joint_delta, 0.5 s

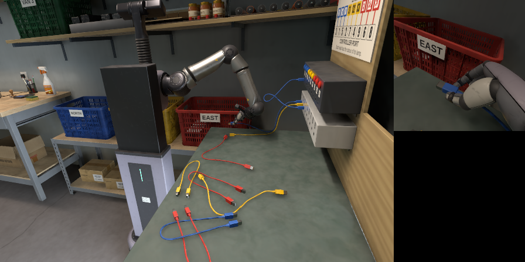R joints 145 51 -69 103 62 -81 -123, 216 -410 55, 3 62 -78, 99 8 11, 3, tips 15 28 104, 13 51 105, 6 38 53, -8 36 47. Torso joints 736. Base. Camera -978 -591 521, 87 30 -39, 29 -95 -7

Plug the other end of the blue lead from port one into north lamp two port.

R509508466506529473550497t501512496i502489496m500500500r500499501
